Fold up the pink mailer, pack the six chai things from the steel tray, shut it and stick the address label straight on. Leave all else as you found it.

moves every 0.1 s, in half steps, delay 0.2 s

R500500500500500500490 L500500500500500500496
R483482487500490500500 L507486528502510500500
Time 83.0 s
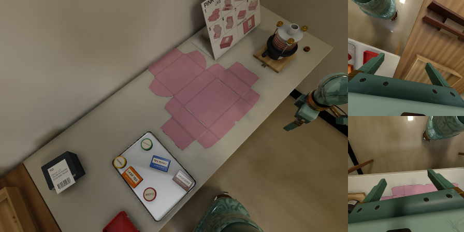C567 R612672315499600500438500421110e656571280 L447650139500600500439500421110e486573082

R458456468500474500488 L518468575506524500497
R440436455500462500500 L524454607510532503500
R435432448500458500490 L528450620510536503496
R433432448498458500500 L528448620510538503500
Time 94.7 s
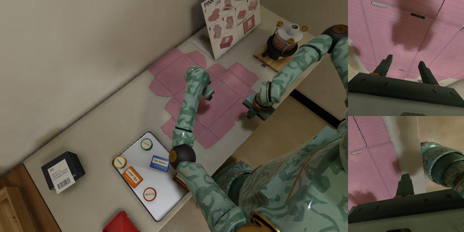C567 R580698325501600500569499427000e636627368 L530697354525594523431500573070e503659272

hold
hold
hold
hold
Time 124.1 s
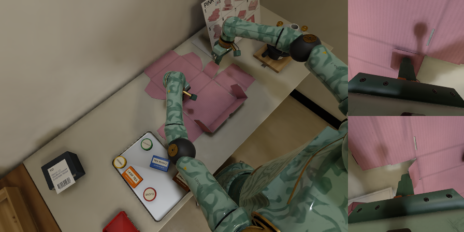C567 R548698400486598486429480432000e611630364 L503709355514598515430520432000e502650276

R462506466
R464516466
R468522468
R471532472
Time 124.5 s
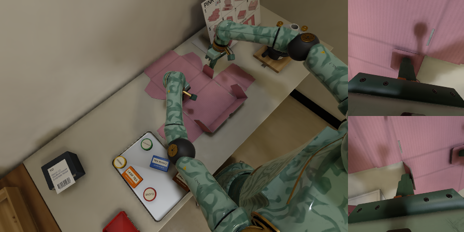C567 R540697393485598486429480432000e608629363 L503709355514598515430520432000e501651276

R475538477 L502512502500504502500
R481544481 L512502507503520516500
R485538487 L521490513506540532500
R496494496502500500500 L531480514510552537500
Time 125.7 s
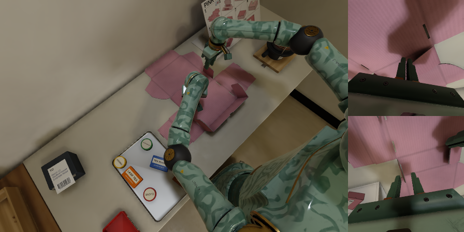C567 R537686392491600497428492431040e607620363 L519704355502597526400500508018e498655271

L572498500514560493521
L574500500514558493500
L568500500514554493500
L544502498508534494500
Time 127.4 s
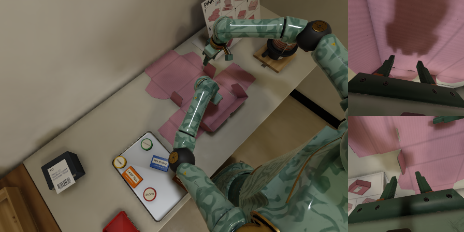C567 R537684396488598513428500430050e611617365 L542703354530591529430500572060e502660270

R505528510500500500495 L504516502
R509556519500500500470 L506532502
R505558516 L506534502
R500536508500500500480 L502520500
R498516500 L500514498
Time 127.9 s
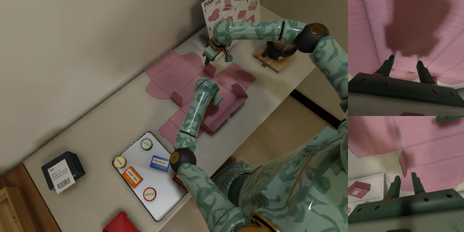C567 R538690398488599512428500431020e610621364 L543707354530591529430500572060e504662270

L500514498
L502512502
R506508498502500500500
R513500491504500502500
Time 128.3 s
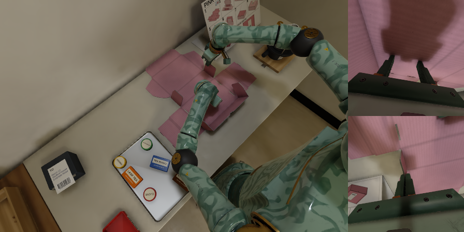C567 R537693399488598512428500431002e609624364 L543710354530591529430500572060e505663270

R519494483506500504500e541478512
R525490475504500504500e545474512
R528486469502498504500
R526488465504498504500 L498510500
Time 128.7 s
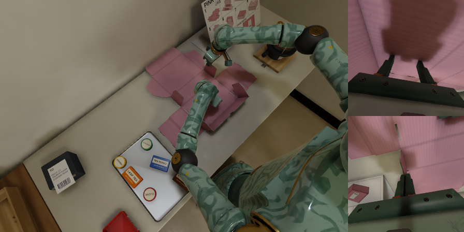C567 R539692398485597517428501431002e614622365 L543710354531591529431501572060e505663270

R528490463502498504500
R528492461502496504500
R528496461500496504500
R526502459500496504500
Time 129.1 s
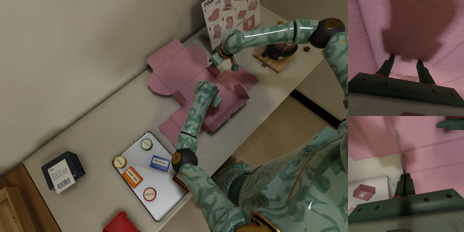C567 R544690393479595524427501432002e623618368 L544710354531591529431500572060e505663270

R526508459500496504500 L496510502
R528514459500494502500
R528518461500494502500
R526524461500496502500
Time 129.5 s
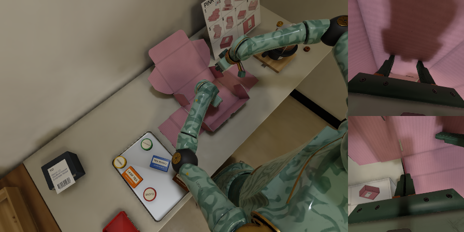C567 R549689388474592529426501432003e632616368 L544710354531591529431501572060e505663270

R524530463500496502500
R524536463500496502500
R522540467500494502500
R520544469500494502500
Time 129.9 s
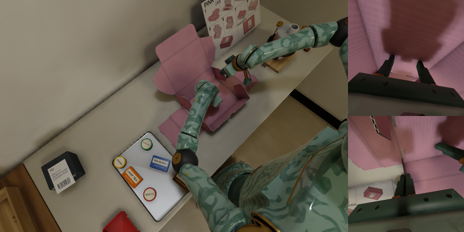C567 R553690382469589534426500432003e639618368 L544710354531591529431500572060e505663270

R517546473500494502500 L496502500500500502507
R509540480 L489464487494500508500
L479418473487500515517
L470392452481500521500
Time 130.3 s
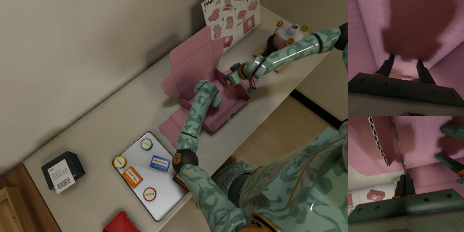C567 R558694377464585538427500432003e644622368 L543710354530591529431500572067e505663270

L466400432475500527522
L456416414468500532500
L449436403466500532504
L433464402475500523500
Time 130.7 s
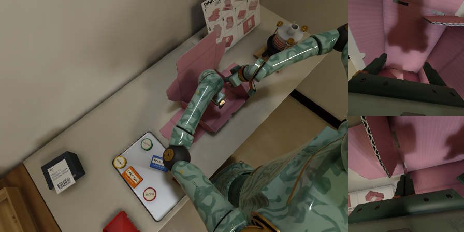C567 R558696376463585538428500431002e644623368 L538691345517597518430499572106e496651272

L427490410485500513500
L447504441
hold
L498500498496500500500
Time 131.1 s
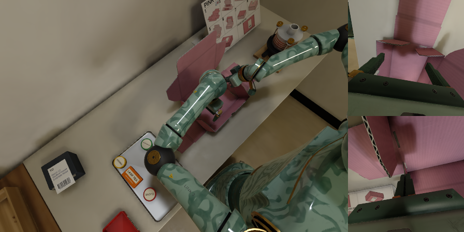C567 R558696376463585538428500431002e644623368 L526683325501600502430499572110e484638266

hold
hold
hold
hold
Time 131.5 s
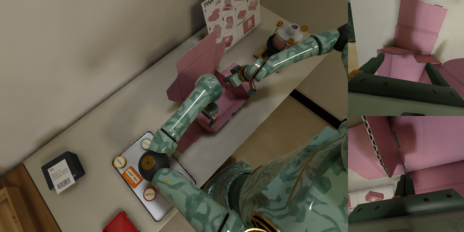C567 R558696376463585538428500431002e644623368 L523683322500600500431500572110e482638264

hold
hold
L498502502
L498502504
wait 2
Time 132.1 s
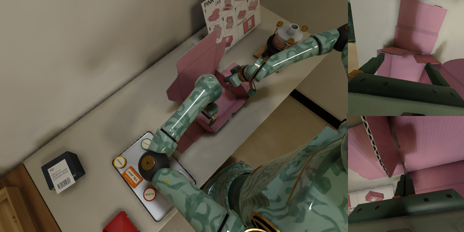C567 R558696376464585538428500431002e644623368 L523683322500600500430500572110e482638264

hold
L502512500
L508524500
L510532501500498500500
L510530503
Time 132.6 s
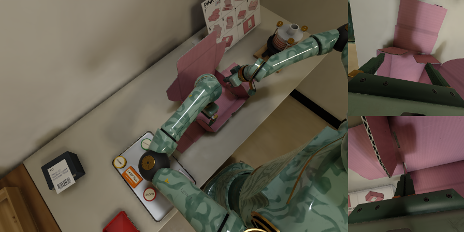C567 R558696376464585538428500431002e644623368 L523684322500600500430500572110e482638264

L502526504
L496518508
L489510511
L483508515500500500497
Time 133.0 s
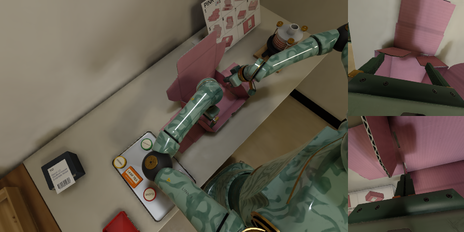C567 R558696376464585538428500431002e644623368 L525690323500600500430500571110e483642264

L481510519
L481510519502500502484
L483512517
L483514515
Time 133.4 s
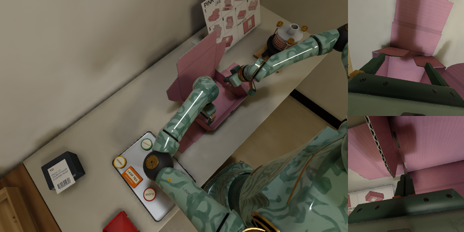C567 R558696376463585538428500431002e644623368 L522691325501600499430501571107e484643265

L487520511
R502514496496500496512 L490524505e508522496
R504510498494498494500 L492526502e506522496
R508496502e504484500
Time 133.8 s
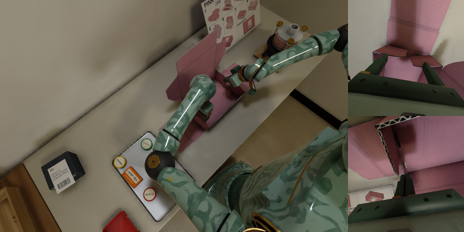C567 R558696376463585538428500431002e644623368 L520692328500600501431500572092e485644265

R524458495492498494500
R542430492489500489495
R559442519477500477500
R567472554466500464492
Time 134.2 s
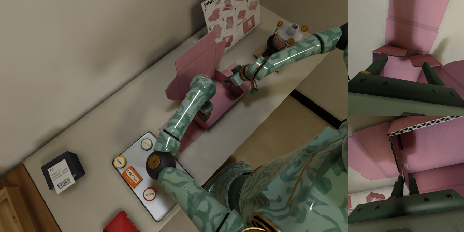C567 R561694375466587535429500430014e646620368 L520692329499600502431498572092e485645265

R568492572458500460500
R570502576460500462500
R570520576469500472500
R572542574483500481500
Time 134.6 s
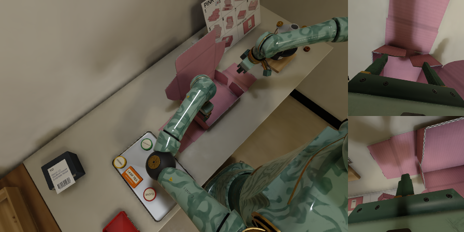C567 R574686384485598515429500430000e651612366 L520692329499600502431498572092e485645265

R572558572493500490500
R567562566
R540540542
R513516517
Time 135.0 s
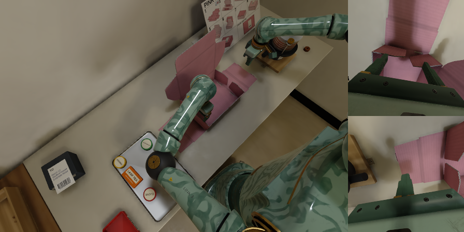C567 R589693399500600500429500430000e650617367 L520692329499600502431498572092e485645265

hold
R498500502
hold
hold
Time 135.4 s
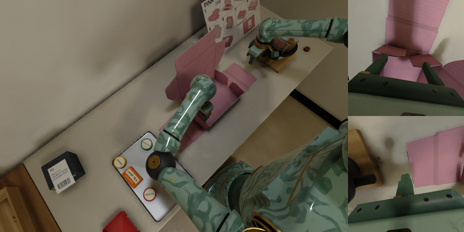C567 R595698404500600500429500430000e652620367 L520692329499600502431498572092e485645265

hold
hold
R498502502
R494504504
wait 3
